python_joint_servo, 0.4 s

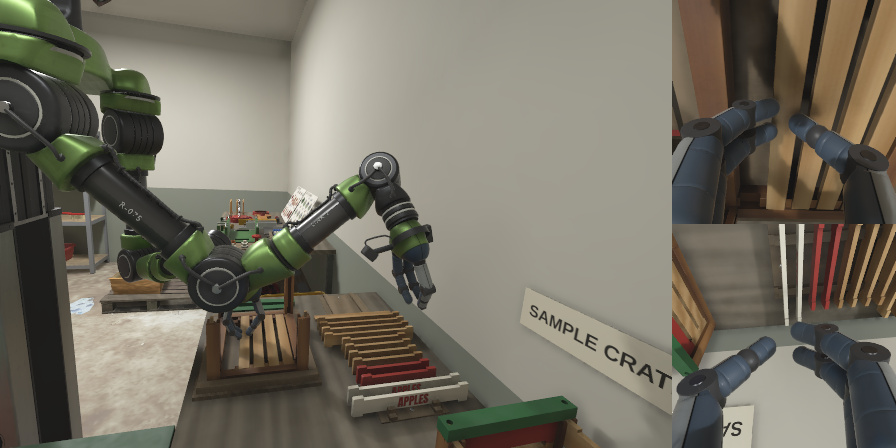R joints 5 40 91 -37 -105 -109, 700 -331 250, 29 4 -96, -3 100 4, 12, tips 0 -15 145, 12 14 146, -12 14 146. L joints -47 -5 119 -29 -84 -138, 387 -27 44, 3 0 -100, 100 -1 3, 8, tips 0 13 144, 12 -12 146, -12 -12 146. Torso joints 619. Base. Camera 393 -850 490, 26 95 -18, 97 -25 6
right.servo_j([0.089, 0.691, 1.592, -0.651, -1.841, -1.903])
right.gripper.move(0.012)
right.move_thumb(0.000, -0.015, 0.145)
right.move_index(0.012, 0.014, 0.146)
right.move_middle(-0.012, 0.014, 0.146)
left.servo_j([-0.828, -0.081, 2.071, -0.515, -1.461, -2.404])
left.gripper.move(0.008)
left.move_thumb(0.000, 0.013, 0.144)
left.move_index(0.012, -0.012, 0.146)
left.move_middle(-0.012, -0.012, 0.146)
torso.move(0.619)
base.move(0.000, 0.000, 0.000)

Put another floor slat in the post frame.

right.gripper.move(0.013)
right.move_thumb(0.000, -0.015, 0.146)
left.servo_j([-0.826, -0.080, 2.069, -0.514, -1.460, -2.405])
left.gripper.move(0.011)
left.move_thumb(0.000, 0.017, 0.145)
left.move_index(0.012, -0.016, 0.146)
left.move_middle(-0.012, -0.016, 0.146)
